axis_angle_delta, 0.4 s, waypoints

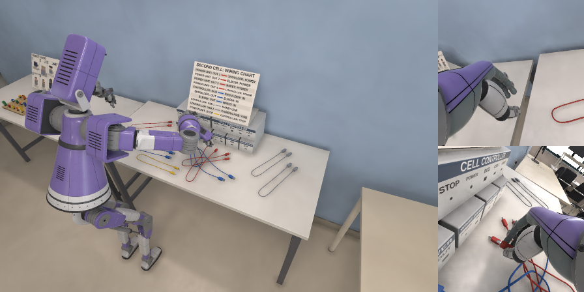R 506 -372 74, 11 -2 -99, 1 -100 2, 8, tips 15 35 124, 24 58 125, 6 57 125, -10 43 56. L 469 310 196, 7 -7 -99, -78 -62 -2, 25, tips 15 -27 124, 24 -67 125, 7 -67 125, -10 -41 66. Base. Camera -440 -948 1113, 64 34 -69, 44 -90 -3

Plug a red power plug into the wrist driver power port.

right position: 4.4 -0.1 -0.1; rotation: 0.21 0.05 0.98 3.0; gripper: 0.0; thumb: 0.2 2.2 -0.8; index: -0.1 -1.1 -0.4; middle: -0.1 -1.1 -0.5; ring: 0.0 -0.1 0.0
left position: 0.0 0.0 0.0; gripper: 2.5; thumb: 0.0 0.0 0.0; index: 0.0 0.0 0.0; middle: 0.0 0.0 0.0; ring: 0.0 0.0 0.0
base: 0.0 0.0 0.0
